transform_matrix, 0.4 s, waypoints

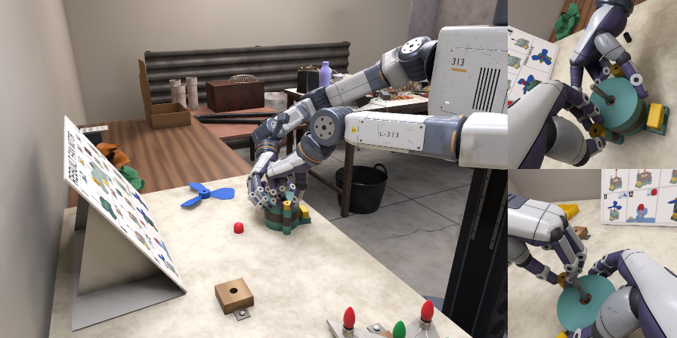R 581 -111 63, -20 77 -60, 97 25 1, 78, tips 15 -2 125, 23 90 126, 6 91 125, -11 43 56, -22 42 51. L 588 -58 83, 0 1 -100, -54 84 0, 12, tips 14 -32 124, 25 -59 125, 6 -59 125, -10 -43 55, -22 -41 51. Base. Camera 942 578 462, -36 -85 -38, -92 40 -2
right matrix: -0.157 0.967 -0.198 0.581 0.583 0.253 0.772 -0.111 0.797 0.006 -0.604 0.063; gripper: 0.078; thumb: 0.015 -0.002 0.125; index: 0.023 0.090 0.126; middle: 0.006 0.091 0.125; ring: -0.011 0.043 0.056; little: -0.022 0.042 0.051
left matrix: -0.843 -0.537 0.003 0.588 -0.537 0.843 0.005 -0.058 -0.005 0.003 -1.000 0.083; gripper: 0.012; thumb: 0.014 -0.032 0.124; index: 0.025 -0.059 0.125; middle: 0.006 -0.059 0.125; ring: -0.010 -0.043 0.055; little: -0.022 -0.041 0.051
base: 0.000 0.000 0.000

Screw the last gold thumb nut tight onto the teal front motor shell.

right matrix: -0.158 0.966 -0.204 0.581 0.582 0.258 0.771 -0.110 0.798 0.004 -0.603 0.063; gripper: 0.063; thumb: 0.016 0.020 0.126; index: 0.022 0.081 0.127; middle: 0.007 0.081 0.125; little: -0.021 0.041 0.052
left matrix: -0.780 -0.626 -0.001 0.587 -0.626 0.780 0.004 -0.059 -0.002 0.004 -1.000 0.082; gripper: 0.000; thumb: 0.013 -0.036 0.123; index: 0.024 -0.057 0.124; middle: 0.006 -0.058 0.124; ring: -0.010 -0.043 0.056; little: -0.021 -0.041 0.051
